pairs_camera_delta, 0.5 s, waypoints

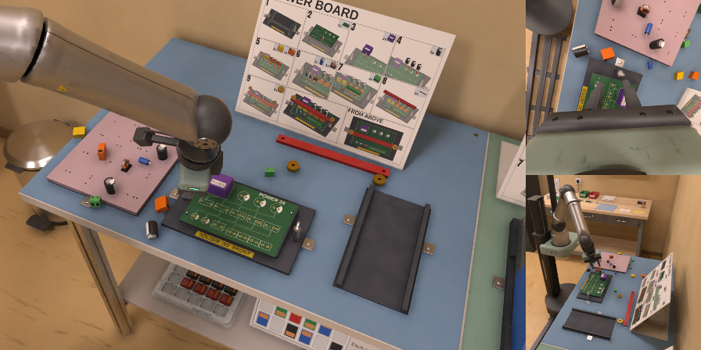R -137 14 867, -24 41 88, 0 -91 42, 35. Base. Camera 760, 6 -65 -76

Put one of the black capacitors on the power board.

position x=-43 y=+32 z=-16 rotation rx=+11.2 ry=+9.5 rz=+42.5
